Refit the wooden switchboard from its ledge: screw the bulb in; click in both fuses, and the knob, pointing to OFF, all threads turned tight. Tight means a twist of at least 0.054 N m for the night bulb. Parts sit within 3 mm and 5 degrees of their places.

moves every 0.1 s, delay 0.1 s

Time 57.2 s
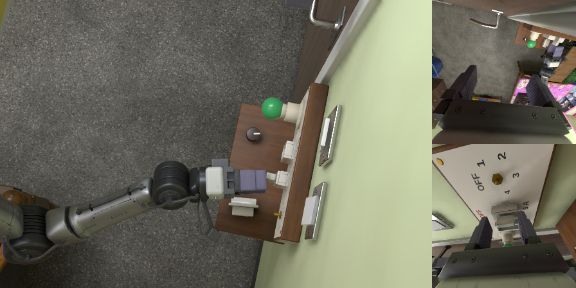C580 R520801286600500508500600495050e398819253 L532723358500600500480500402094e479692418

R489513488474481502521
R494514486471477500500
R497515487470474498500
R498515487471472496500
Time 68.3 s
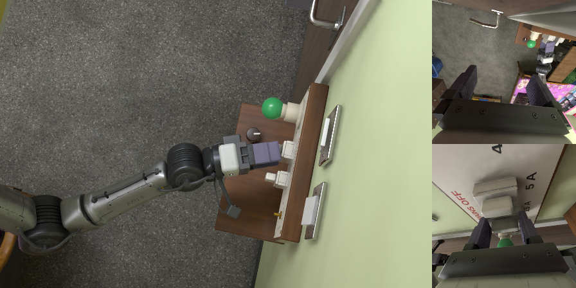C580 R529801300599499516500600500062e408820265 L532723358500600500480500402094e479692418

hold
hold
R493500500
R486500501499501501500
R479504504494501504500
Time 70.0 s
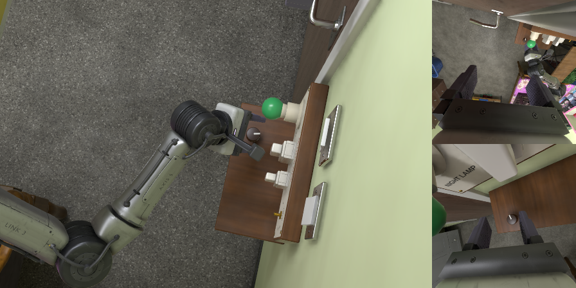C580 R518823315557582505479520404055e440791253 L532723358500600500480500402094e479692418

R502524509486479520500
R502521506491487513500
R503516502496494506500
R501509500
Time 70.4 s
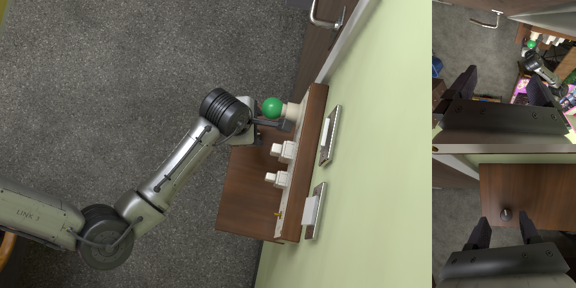C580 R519833319535594500502500400055e446788260 L532723358500600500480500402094e479692418

R500503500
hold
hold
hold
hold
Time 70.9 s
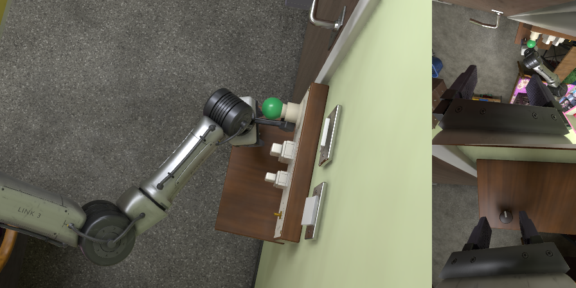C580 R519834318534594500503499400055e446788260 L532723358500600500480500402094e479692418

R502505499
R504511499501499499500
R505516499
R505518499
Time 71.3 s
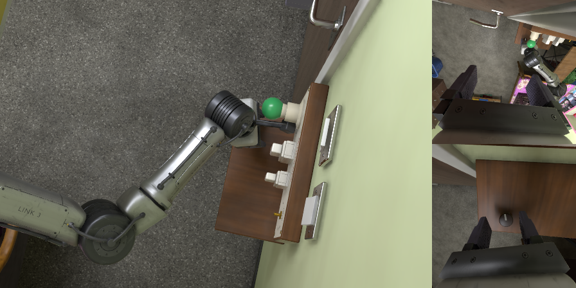C580 R521839318535594501504500400055e445789261 L532723358500600500480500402094e479692418

R505516500
R504514500500500500484
R502511500
R501507500
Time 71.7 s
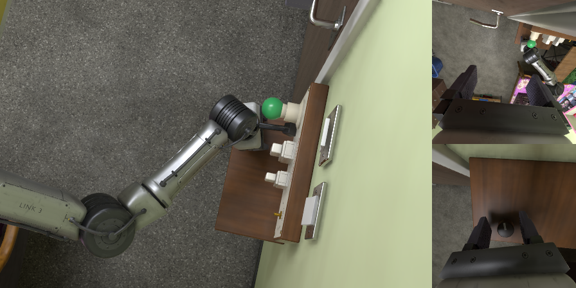C580 R522845318535594501504500400055e445791264 L532723358500600500480500402094e479692418

R501503500
hold
hold
R500500500500500500478
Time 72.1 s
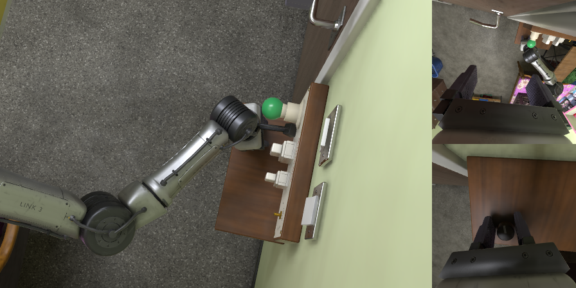C580 R523846318535594501504500400039e445791265 L532723358500600500480500402094e479692418

hold
hold
hold
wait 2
R499494500
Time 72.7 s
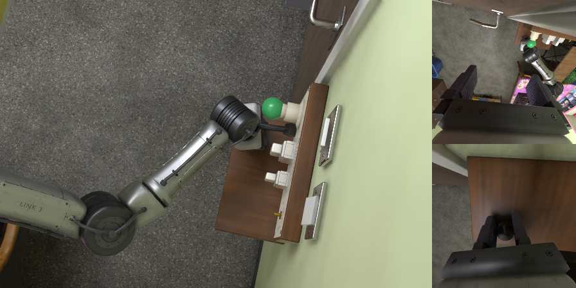C580 R523846318535594501504500400031e445791265 L532723358500600500480500402094e479692418

R498486499500500499500
R497477494499501493500e498494482
R496470488498502487500
R496468478497503480500
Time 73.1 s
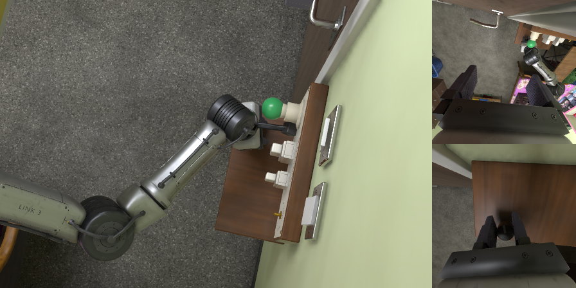C580 R522838317542591500503499400031e444789257 L532723358500600500480500402094e479692418

R497468472497504473500
R497470470497505470500
R497473471497505469500
R498475472496504469500
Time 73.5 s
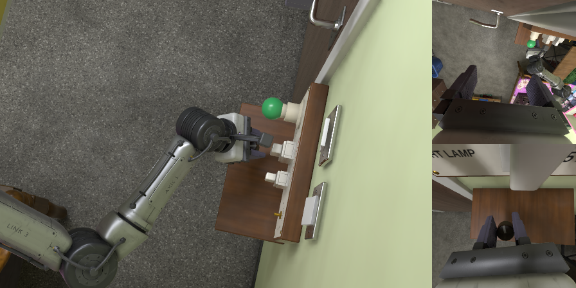C580 R520824305573567493495495400031e433792243 L532723358500600500480500402094e479692418

R498476472496504469500e475508479
R498476472497504468500e475508482
R497475472497503468500e474510486
R496474471497503468500e475509488
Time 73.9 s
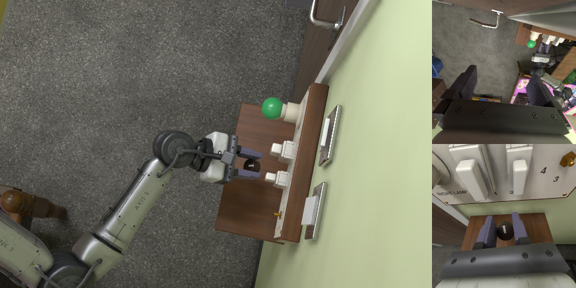C580 R519813292595526485486494401031e422795235 L532723358500600500480500402094e479692418

R496474469497503469500e479506489
R498473465497502470500e483502489
R500474464498502472500e488499489
R504481472498501480500
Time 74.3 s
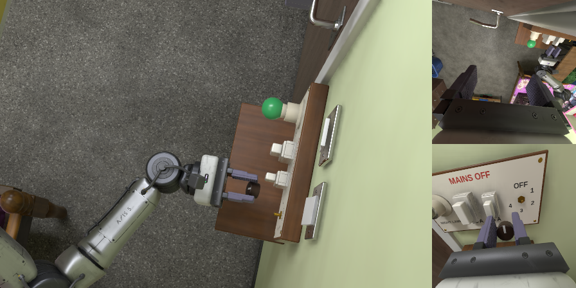C580 R518801278596481481481498402031e415796230 L532723358500600500480500402094e479692418

R509489483499501489500
R511495492500501495500
R509499497
R505500499
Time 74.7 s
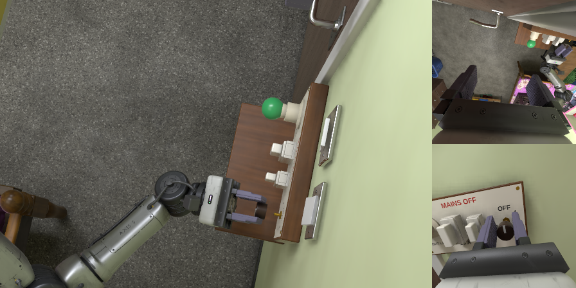C580 R521797272592466481480500402031e416796231 L532723358500600500480500402094e479692418

hold
hold
hold
hold
R502498499500500502500
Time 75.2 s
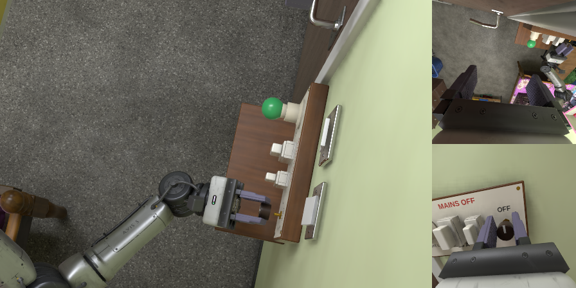C580 R522797271592466481479500402031e417796231 L532723358500600500480500402094e479692418

R503497498500500504500
R503498498500500503500
R503500499
R504500499
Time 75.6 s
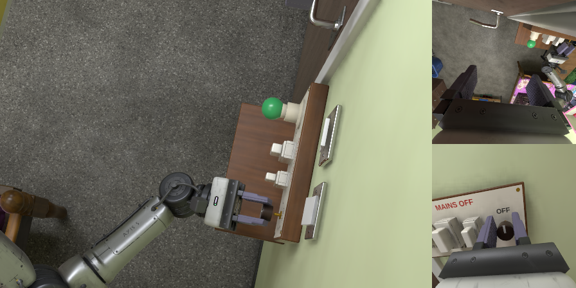C580 R523796271593470481479500402031e417795230 L532723358500600500480500402094e479692418

R505500499
R506500499
R506500499
hold
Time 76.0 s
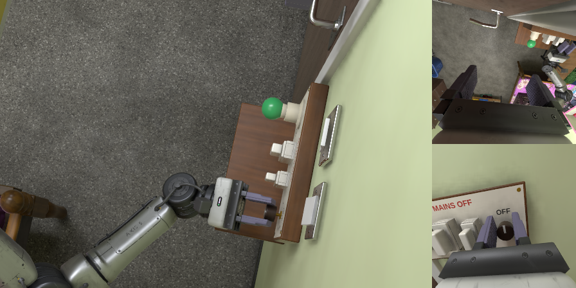C580 R525796270593470481479500402031e418795231 L532723358500600500480500402094e479692418

R502500499
hold
hold
hold
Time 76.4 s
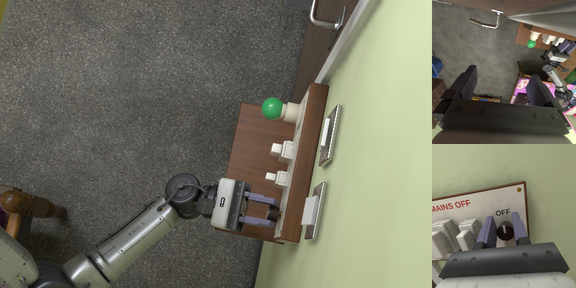C580 R526796270593470481479500402031e419795231 L532723358500600500480500402094e479692418

R502500499
R505500499
R506500498500501501500
R507500498
R509500497
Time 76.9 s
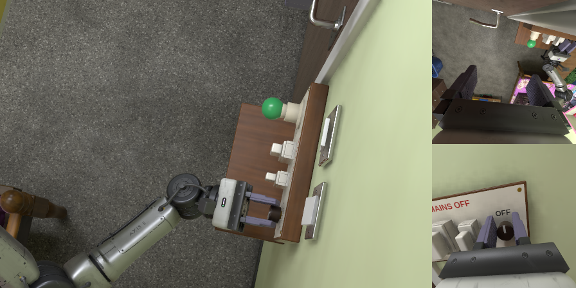C580 R527796270593470480479500402031e419794232 L532724358500600500480500402094e479692418

R512500497500500500500
R514500496
R516501496
R518500495
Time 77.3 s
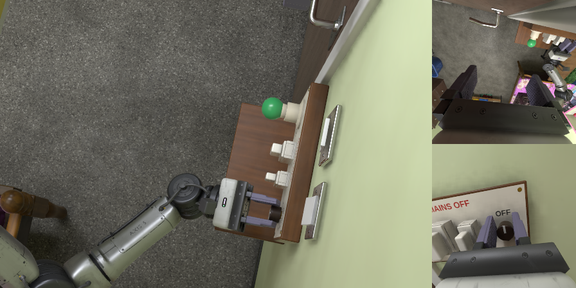C580 R527796270593470480479500402031e420794232 L531724358500600500480500402094e479692418

R505497500500500500500
R505499499
hold
hold
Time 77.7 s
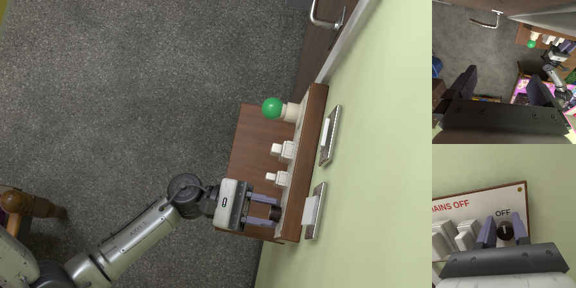C580 R527796270593470480479500402031e419795232 L532723358500600500480500402094e479692418

hold
hold
R502500500
R500500500
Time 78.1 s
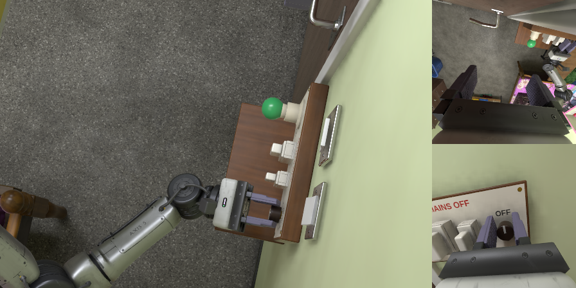C580 R527796270593470480479500402031e419795232 L532723358500600500480500402094e479692418

R499500500
hold
hold
R499500500500500500513
hold
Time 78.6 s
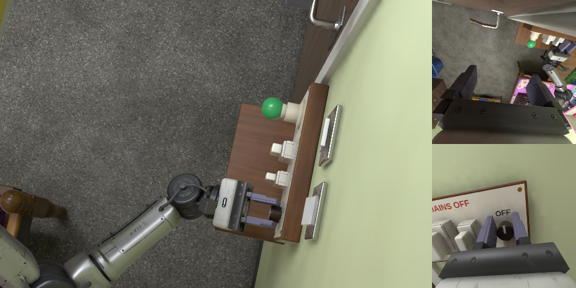C580 R527796270593470481480500402031e419795232 L532723358500600500480500402094e479692418

hold
R499500500
hold
hold
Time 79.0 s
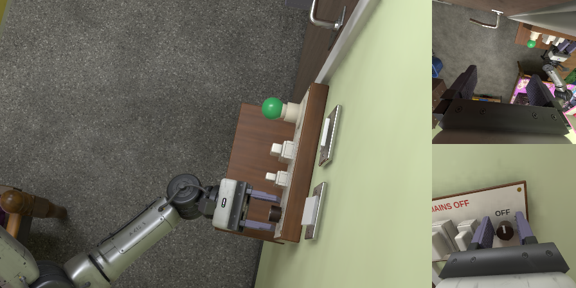C580 R527796270593470480479500402044e419795232 L532723358500600500480500402094e479692418

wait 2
R495501502
R487501503
R475501505
R465500507e481502489
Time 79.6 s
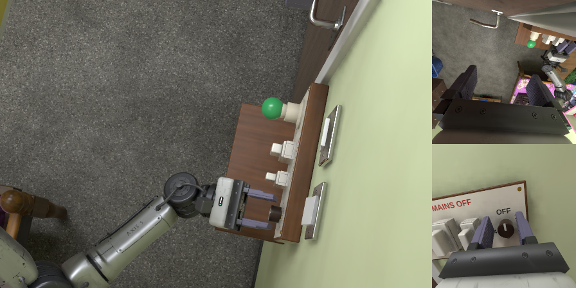C580 R523797271593470480479500402044e415796230 L532723358500600500480500402094e479692418

R456498509e476502487
R451495510500501500540e474502487
R453495510500500500540e475502489
R461495509500500500540e479502491
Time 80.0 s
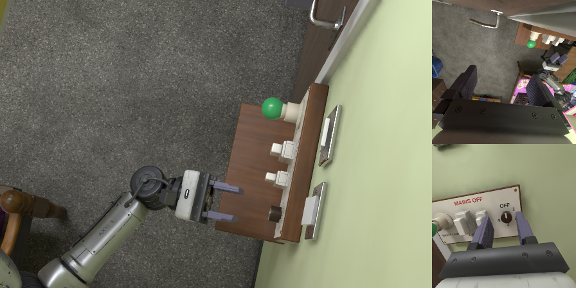C580 R503795275593471480479500402044e404797224 L532723358500600500480500402094e479692418

R474496506500500499540e487501495
R485497504500500499540
R493498502500500499535
R498500500500500500500
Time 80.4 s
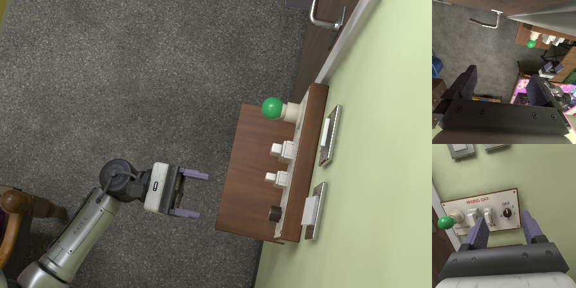C580 R493794278593470480479500402072e400797223 L532723358500600500480500402094e479692418

hold
hold
hold
hold
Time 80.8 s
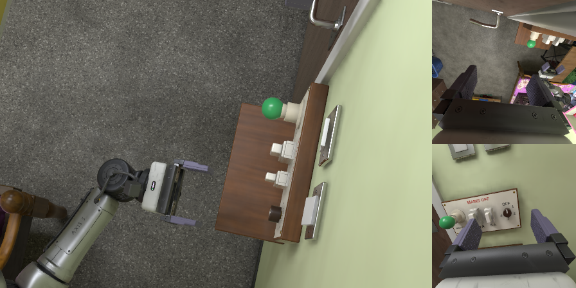C580 R493794277593470480479500402094e400797223 L532723358500600500480500402094e479692418

hold
hold
hold
hold
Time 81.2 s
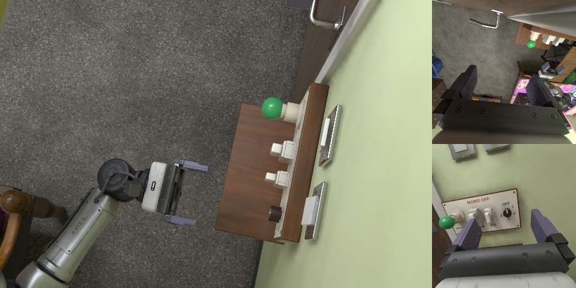C580 R493794277593470480479500402094e400797223 L532723358500600500480500402094e479692418

hold
hold
hold
hold
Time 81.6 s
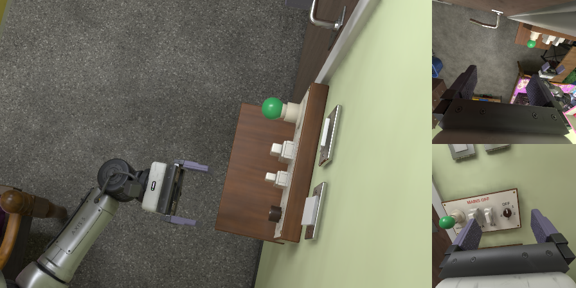C580 R493794277593470480479500402094e400797223 L532723358500600500480500402094e479692418

done
